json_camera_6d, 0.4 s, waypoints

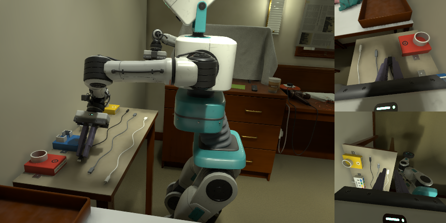R -82 -180 1510, -9 100 3, 99 9 -12, 30. L -319 159 984, -15 90 -40, -99 -10 13, 15. Base. Camera 527, 5 -94 -34
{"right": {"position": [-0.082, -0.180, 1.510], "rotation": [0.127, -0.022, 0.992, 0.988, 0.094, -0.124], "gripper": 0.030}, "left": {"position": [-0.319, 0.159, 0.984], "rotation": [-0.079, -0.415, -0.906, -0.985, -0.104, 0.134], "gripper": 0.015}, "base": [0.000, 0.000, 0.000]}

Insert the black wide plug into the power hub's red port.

{"right": {"position": [-0.082, -0.180, 1.510], "rotation": [0.127, -0.023, 0.992, 0.988, 0.095, -0.124], "gripper": 0.030}, "left": {"position": [-0.321, 0.101, 0.991], "rotation": [-0.104, -0.216, -0.971, -0.987, -0.098, 0.128], "gripper": 0.000}, "base": [0.000, 0.000, 0.000]}
